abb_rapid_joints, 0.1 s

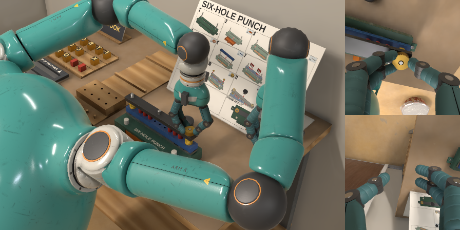R joints 151 112 -91 111 -66 112 109, 382 -413 213, 0 0 -100, -25 97 0, 40, tips 0 -29 146, 12 28 146, -12 28 146. L joints 141 14 -77 79 -71 90 21, 376 -186 112, 0 0 -100, 26 -97 0, 15, tips 0 16 144, 12 -15 146, -12 -16 146. Torso joints 348. Base. Camera -308 -796 909, 55 54 -64, 71 -71 1
T_ROB_R: MoveAbsJ [150.5,112.2,-90.7,111.2,-65.9,112.3,109.1], vmax, fine, tool0;
T_ROB_R: g_MoveTo 40.1;
T_ROB_R: Set_thumb [0.0,-29.0,145.6];
T_ROB_R: Set_index [11.5,28.2,146.5];
T_ROB_R: Set_middle [-11.5,28.2,146.5];
T_ROB_L: MoveAbsJ [140.9,14.3,-76.9,79.3,-71.0,89.7,20.6], vmax, fine, tool0;
T_ROB_L: g_MoveTo 14.6;
T_ROB_L: Set_thumb [0.0,16.1,144.3];
T_ROB_L: Set_index [11.5,-15.4,145.7];
T_ROB_L: Set_middle [-11.5,-15.8,146.1];
Set_torso [348.0];
Set_base [0.0,0.0,0.0];

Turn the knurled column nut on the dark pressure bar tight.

T_ROB_R: MoveAbsJ [150.6,112.2,-90.6,111.3,-65.9,112.3,109.2], vmax, fine, tool0;
T_ROB_R: g_MoveTo 40.3;
T_ROB_R: Set_thumb [0.0,-29.3,145.7];
T_ROB_R: Set_index [11.5,28.4,146.8];
T_ROB_R: Set_middle [-11.5,28.4,146.7];
T_ROB_L: MoveAbsJ [139.0,13.9,-74.2,79.7,-73.3,91.9,-6.6], vmax, fine, tool0;
T_ROB_L: g_MoveTo 0.6;
T_ROB_L: Set_thumb [0.0,-10.1,130.3];
T_ROB_L: Set_index [11.5,4.4,136.8];
T_ROB_L: Set_middle [-11.5,5.8,136.9];
